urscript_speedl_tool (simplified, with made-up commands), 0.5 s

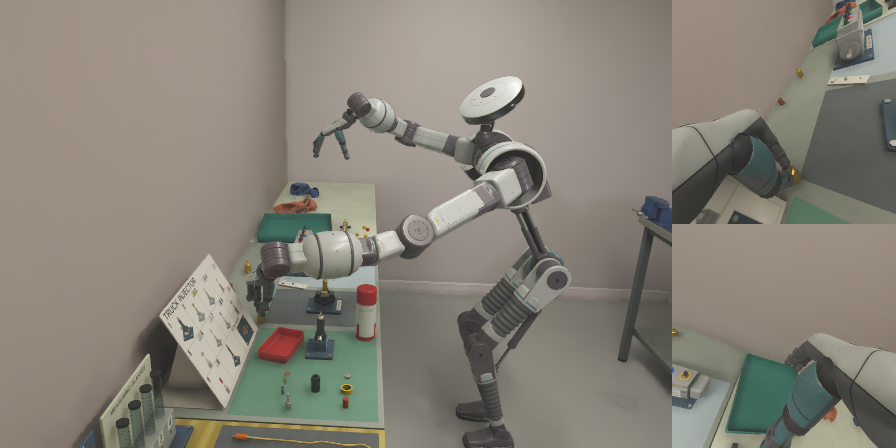R -14 426 2327, 0 100 0, -96 0 29, 119, tips 21 -14 152, 30 130 154, 6 130 155. L -230 782 1526, -3 100 4, 64 5 -77, 0, tips 21 -44 153, 25 -71 155, 9 -54 81. Base. Camera 834, 0 31 95, 100 -2 0

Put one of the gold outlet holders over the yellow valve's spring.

right: speedl(in_tool([0.000, 0.000, 0.000, 0.00, 0.00, 0.00]), a=5)
right: rq_move(0)
right: set_thumb([0.000, 0.000, 0.000])
right: set_index([0.000, 0.000, 0.000])
right: set_middle([0.000, 0.000, 0.000])
left: speedl(in_tool([0.063, -0.057, -0.126, -0.01, -0.01, -0.28]), a=5)
left: rq_move(255)
left: set_thumb([0.000, 0.000, 0.000])
left: set_index([0.000, 0.000, 0.000])
left: set_middle([0.000, -0.002, -0.003])
set_base([0.000, 0.000, 0.000])
